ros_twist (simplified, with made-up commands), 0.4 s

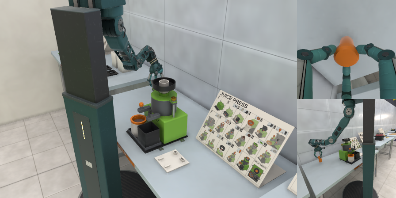R 552 65 115, 0 0 -100, -11 99 0, 47, tips 0 -32 152, 27 16 152, -28 16 152. Base. Camera -806 -859 860, 71 52 -46, 58 -81 -2

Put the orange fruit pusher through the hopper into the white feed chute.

twist: {linear: {x: 0.140, y: -0.025, z: 0.219}, angular: {x: 0.00, y: -0.01, z: 0.04}}
gripper: {position: 0.032}
thumb: {thumb_x: 0.000, thumb_y: 0.000, thumb_z: 0.000}
index: {index_x: 0.000, index_y: 0.000, index_z: 0.000}
middle: {middle_x: 0.000, middle_y: 0.000, middle_z: 0.000}
cmd_vel: {linear: {x: 0.000, y: 0.000}, angular: {z: 0.000}}
